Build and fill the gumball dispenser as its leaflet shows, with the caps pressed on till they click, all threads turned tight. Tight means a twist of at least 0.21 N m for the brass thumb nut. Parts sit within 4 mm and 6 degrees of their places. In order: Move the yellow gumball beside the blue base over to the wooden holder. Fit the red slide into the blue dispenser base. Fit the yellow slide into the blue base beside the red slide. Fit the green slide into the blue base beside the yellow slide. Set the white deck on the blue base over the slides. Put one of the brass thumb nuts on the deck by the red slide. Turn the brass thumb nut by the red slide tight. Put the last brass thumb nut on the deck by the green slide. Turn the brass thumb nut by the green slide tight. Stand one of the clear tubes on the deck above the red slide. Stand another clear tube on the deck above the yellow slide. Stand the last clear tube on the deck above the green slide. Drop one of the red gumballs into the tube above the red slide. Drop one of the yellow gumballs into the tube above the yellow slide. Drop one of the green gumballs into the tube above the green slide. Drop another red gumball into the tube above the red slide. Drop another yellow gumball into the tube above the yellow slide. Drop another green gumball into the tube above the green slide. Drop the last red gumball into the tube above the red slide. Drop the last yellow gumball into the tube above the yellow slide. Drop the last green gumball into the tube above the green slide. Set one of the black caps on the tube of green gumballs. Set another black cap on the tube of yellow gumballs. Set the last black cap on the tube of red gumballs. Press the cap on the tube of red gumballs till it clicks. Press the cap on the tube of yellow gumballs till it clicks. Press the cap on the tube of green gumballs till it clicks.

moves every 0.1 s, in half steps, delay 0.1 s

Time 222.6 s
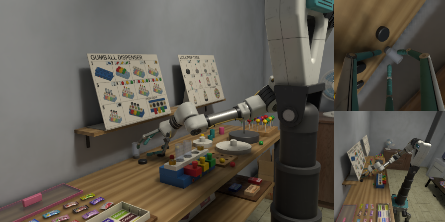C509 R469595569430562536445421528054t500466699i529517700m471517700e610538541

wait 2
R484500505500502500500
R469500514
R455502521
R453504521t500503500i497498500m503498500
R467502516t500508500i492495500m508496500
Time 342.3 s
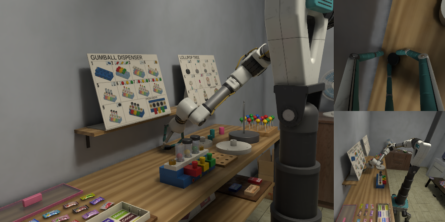C509 R496604608465576554541565436044t500474700i526515700m475514700e599501569

R550494463464500476500i494499499m506500499
R546496467462500474500m506499499
R542498469460500474500i493499499m507499499
R540498472460500474500i493499499
R536498474458500474500m507499499
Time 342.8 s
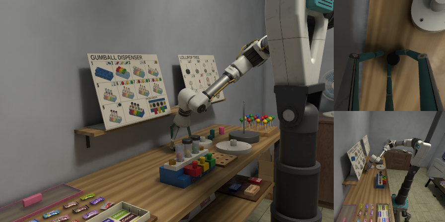C509 R508604600481593530551536422043t500474700i525514700m475514700e601488574

R534500474460500474500i492499498m508499498
R531500476461500476500
R527502478465500478500i491499498
R521500483471502482500i491499498m509499498
R515500487481500487500t500494500i497502499m504502499
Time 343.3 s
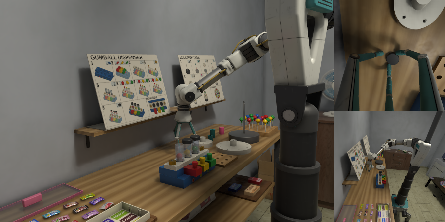C509 R515605594495600507554508417043t500474700i525514700m475514700e597485574

R507498490490500493500t500492500i499503499m501503499
Rt500494500i499503499m501503499
Ri499502499m500502499
Ri500501499m500501499
Rm499501500
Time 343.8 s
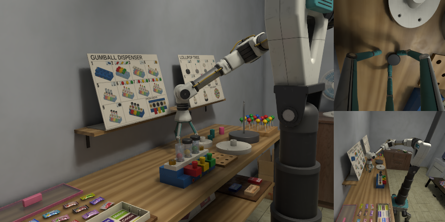C509 R517606593500600500555500416051t500466700i526517699m474517699e594486573

Ri501500500
Ri502500500m499500500
Ri503500501m498499501
hold
hold
R509498481i500499500
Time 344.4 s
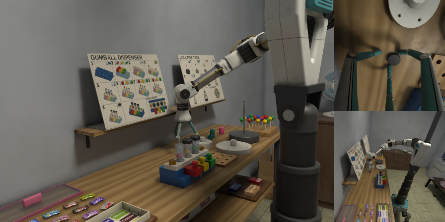C509 R517606593500600500555500416055t500466700i529518699m471517700e594486573

R516500469t500503500i498498500m503498500e514492507
R516500469t500509500i493495500m508495500
Rt500512500i490494500m510494500
R502496492t500503499i497498499m503498499
Rt500506498i492496498m508495497
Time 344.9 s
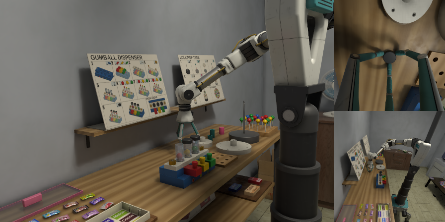C509 R519606589500600500555500416039t500475700i523513700m478513700e597484574

Rt500511496i486492495m515491494
Rt500514496i483490495m518490494
hold
Rt500512497i483490495m517491495
hold
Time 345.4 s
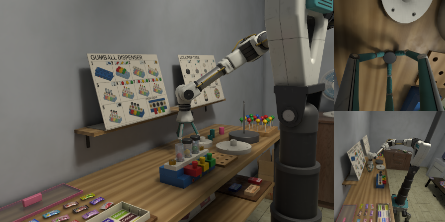C509 R519606589500600500554500416036t500477698i522513699m479512699e597484574

hold
R500478494
R499456486
R494440462498500498500
R488438433
R482440403496500496500
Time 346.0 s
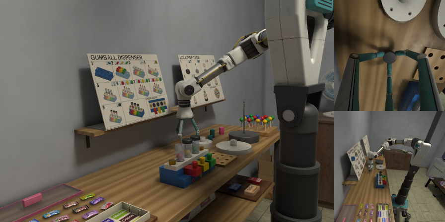C509 R519600586500600500555500416036t500477698i522513699m479512699e598481575

R479442387494500494500e484468501
R477440381494500494500
R477440379494500492500
R475438379494500494500
R475436381494500494500t500511497i482491494
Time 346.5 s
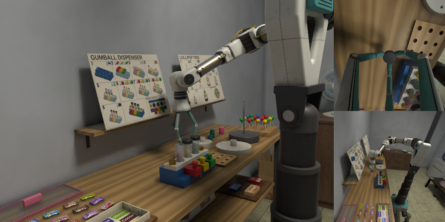C509 R515588563504600496554495416036t500477698i522513699m479512699e595475575

R475434383494500494500
R475432383494500494500e457468487
R475430385494500494500
R475428385494500494500
R477438381494500494500
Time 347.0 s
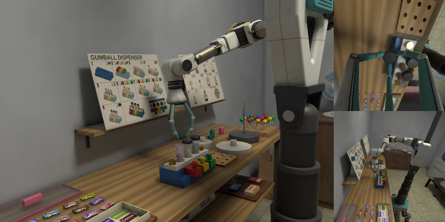C509 R510574538507599492554489417036t500477698i522513699m479512699e587469573

R481450377494500494500
R486472373494500494500
R491490378494500494500e446504469
R496508400494500496500
R498518430
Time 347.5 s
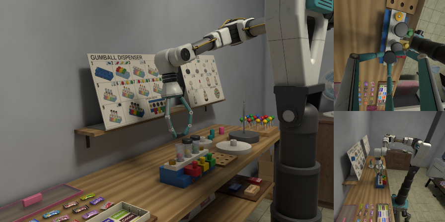C509 R508566513511599488553484417036t500477698i522513699m479512699e575466567

R500518464
R501510484
hold
hold
hold
hold
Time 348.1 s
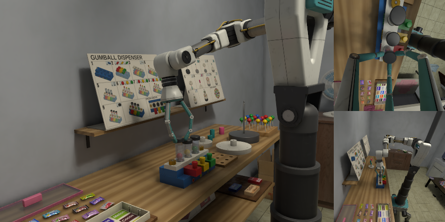C509 R508569506512598486553482417036t500477698i522513699m479512699e572469564

hold
R500506496500500498500
R500514496502500496500
R500516496
R502512496
R506506494502500502500
R508504492504500506500
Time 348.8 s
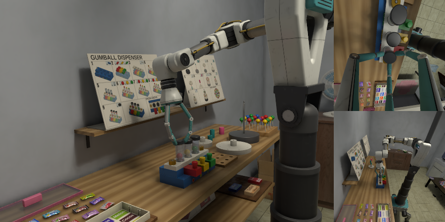C509 R508571506513598487553482417036t500477698i522513699m479512699e570470563

R508504492509500511500
R506504494513500517500
R506504494515500517500
R504502494513500515500t500511498m518492495
R502502494509500510500
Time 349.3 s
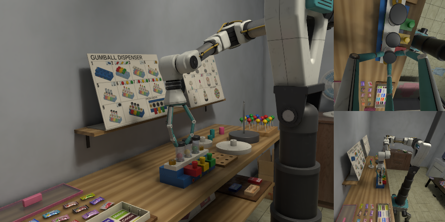C509 R509573506505600493554491416036t500477698i522513699m479512699e572470565

hold
hold
hold
Rt500508498i487493496m513493496
Rt500503499i495497499m505498499
Rt500499500i501500500m499500500
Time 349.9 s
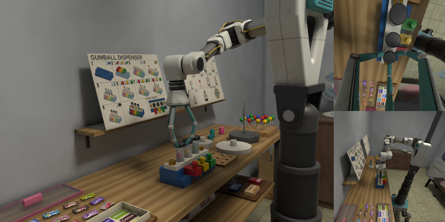C509 R508573506501600497554497416036t500477699i522513699m479513699e572470565

Rt500499500i501501500m499501500
Rt500498500i501501500m499501500
Rt500497500i502501500m498501500
Rt500494500i504502500m496502500
Rm496502500
Rt500496500
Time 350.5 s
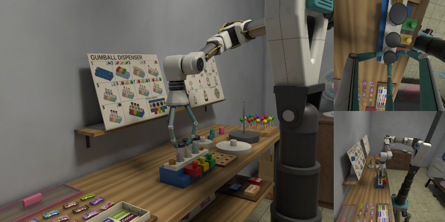C509 R508573506501600497554497416045t500472699i526515699m476515699e572470565

hold
R500496498t500499500m499500500
R500486498t500499501
R500474498
R500464496
R502464496t500503500i499499500m502499500
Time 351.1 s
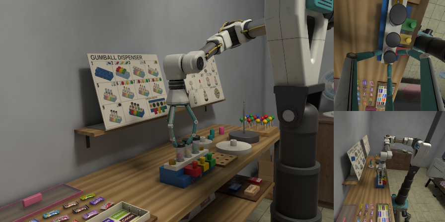C509 R508572506501600497554497416052t500467700i528516699m472516699e573469565

Rt500508500i494496501m507496501e504480504
R502488496502500500500t500512500i491494501m510494501
R500498496504500500500t500512500i490494500m510494500
Rt500512500i489494500m511494500
R500502496504500502500t500505500i495497500m506497500
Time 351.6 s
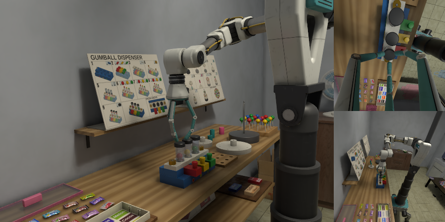C509 R509567506501600497554497416030t500479700i520511700m482511700e573465565

R502500496504500502500t500505500i495498500m505497500
R502502496t500505500i495497500m505497500
R502504496m505497500
Rt500505500i495497500m505497500
R500504498t500505500i495497500m505497500
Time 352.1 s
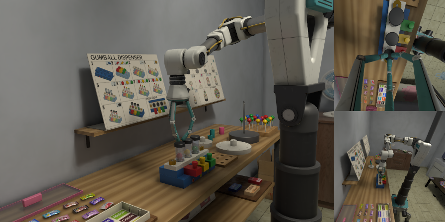C509 R509568505500600500554500416009t500490700i510506700m491505700e572465565

Rt500505500i495497500m505497500
R500502498t500505500i495497500
R500508496t500504499i496498499m505497498
R500516496t500506498i493496497m508495497
R500520496t500506497m509495496
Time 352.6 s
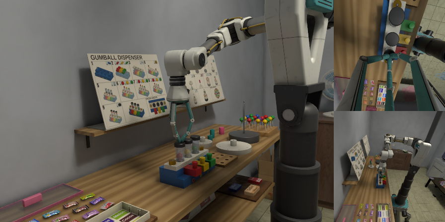C509 R509569505500600500554500416000t500495700i506503700m495503700e572466565

R500524498t500508497i490495496m510493496
R502530498t500513495i484491493m516490493
R502534500t500516494i480489491m519488491
hold
hold
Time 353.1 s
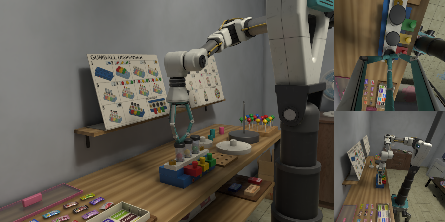C509 R508570505499600500555500416000t500496699i505503699m497504699e571467564

Rt500514495
hold
hold
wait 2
R504512498
R506492500
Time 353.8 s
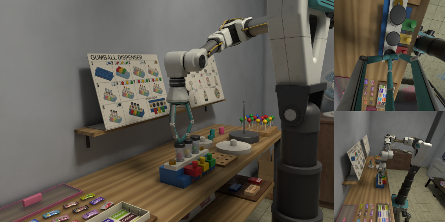C509 R508570505499600500555500416000t500496699i505503698m497504699e571467564

R513484509
R521478521
R536482538i481490492
R545490549
R541504548
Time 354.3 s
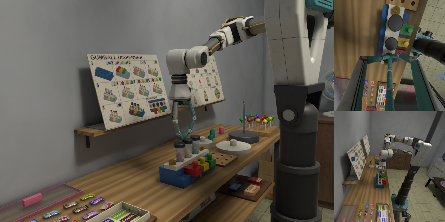C509 R512568510500600500554500416000t500496699i505502699m497504699e575465567

R530514536
R517518519
R506520506e504504502
R500518498t500507498i491495497m509493497e500504500
R500524498t500504499i494497498m506495498
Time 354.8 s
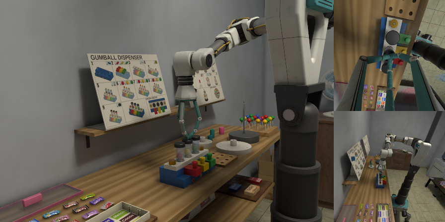C509 R517570516500600500554500416000t500496699i505502699m497504699e583465571

R500530498t500507498i491495497m509493497
R500534498t500512496i484492494m515489494
Rt500515495i481489492m518487492
hold
hold
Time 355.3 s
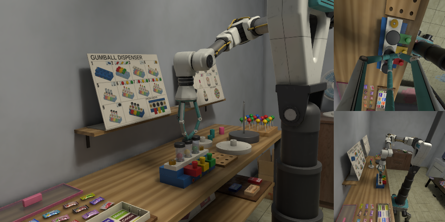C509 R517570516499600500554501416000t500496699i505503699m497504699e582465571

R502512498
R502494500
R511484509
R521480521t500514494
R536482538
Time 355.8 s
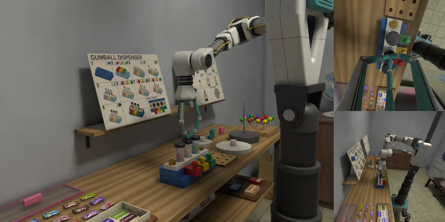C509 R517569517500600500554500416000t500496700i505502699m497504700e583465571

R547492551
R543504551
R532512540
R517516521
R506518506
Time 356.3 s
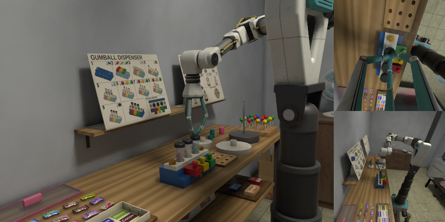C509 R525569527500600499554500416000t500496699i505502699m497504700e594463576

R500520498t500511496i485492494m514490493
R500524498t500504499i493498498m506495498
R500530498t500507498i490496497m508493497
R502534498t500512496i484492494m515489494
R502534498t500514495i481489492m518487492
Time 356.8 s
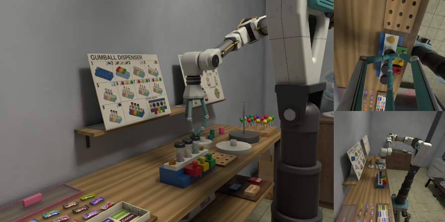C509 R525570528499600500554500416000t500496699i506503699m497504699e595464576

hold
hold
R502514498t500514495
R504494498t500513495i481490492m517487492e504486502
R504474498t500504497i491495495m508493495e506478506
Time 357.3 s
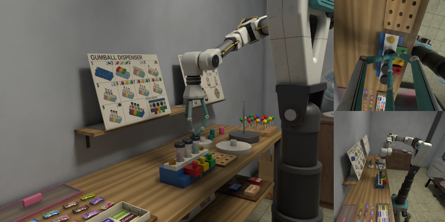C509 R525570528500600500554500416000t500497699i506502699m498504699e595464576

R506456496t500486500i508506500m489503500e512468505
R509436489t500474500i520513500m477511500
R517430485t500475501i521514501m477512501
R521430481
R525434476
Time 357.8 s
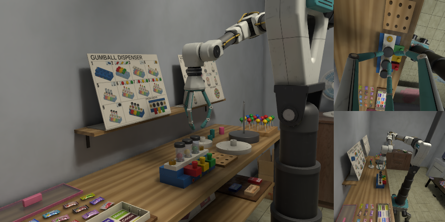C509 R527560527500600500554500416044t500470699i524514699m476514699e597458577

R523440479
R521450479
R513466485
hold
R502492496
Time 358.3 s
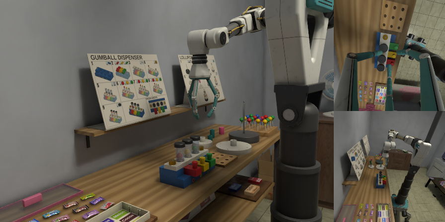C509 R531550523500600500554500416050t500469699i527516699m473516699e600452578

hold
hold
hold
hold
hold
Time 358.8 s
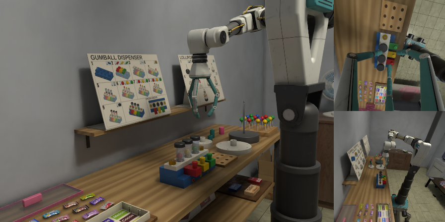C509 R531549523500600500554500416050t500469699i527516699m473516699e601451578

hold
hold
hold
hold
hold
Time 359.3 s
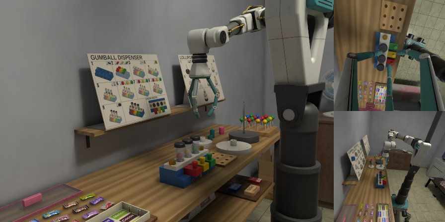C509 R531549523500600500554500416050t500469699i527516699m473516699e601451577

done
